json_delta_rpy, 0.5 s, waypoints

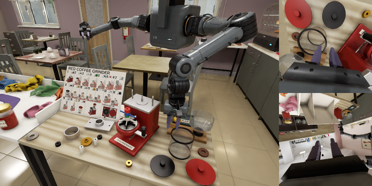R 392 -584 1172, 39 86 -34, -91 41 1, 34. L 491 415 887, 0 0 -100, 50 -87 0, 28. Base. Camera 975 696 1344, -61 -64 -47, -73 69 1

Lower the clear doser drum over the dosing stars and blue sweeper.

{"right": {"position": {"x": -0.3, "y": 0.0, "z": -0.1}}, "left": {"position": {"x": -0.1, "y": 0.2, "z": -47.8}}, "base": {"forward": 0.1, "left": 0.0, "turn_left": 0.0}}
